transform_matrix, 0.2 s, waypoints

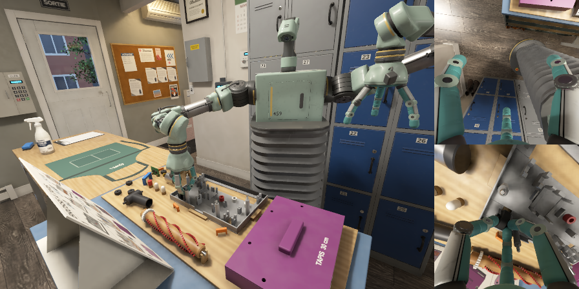R 436 -370 58, -1 -1 -100, 42 91 -2, 14, tips 0 -24 146, 8 6 145, -8 6 145. L 344 224 287, 0 0 -100, 21 -98 0, 142, tips 0 82 147, 71 -41 147, -71 -41 147. Base. Camera 1006 -72 445, -91 -25 -34, -24 97 -7
right matrix: -0.908 0.420 -0.009 0.436 0.420 0.908 -0.013 -0.370 0.003 -0.016 -1.000 0.058; gripper: 0.014; thumb: 0.000 -0.024 0.146; index: 0.008 0.006 0.145; middle: -0.008 0.006 0.145
left matrix: 0.978 0.211 0.001 0.344 0.211 -0.978 0.002 0.224 0.002 -0.001 -1.000 0.287; gripper: 0.142; thumb: 0.000 0.082 0.147; index: 0.071 -0.041 0.147; middle: -0.071 -0.041 0.147
base: 0.000 0.000 0.000

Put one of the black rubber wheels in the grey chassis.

right matrix: -0.933 0.359 -0.006 0.423 0.359 0.933 -0.014 -0.378 0.000 -0.015 -1.000 0.096; gripper: 0.015; thumb: 0.000 -0.025 0.146; index: 0.010 0.006 0.145; middle: -0.010 0.006 0.145
left matrix: 0.978 0.211 0.001 0.344 0.211 -0.978 0.002 0.224 0.002 -0.002 -1.000 0.287
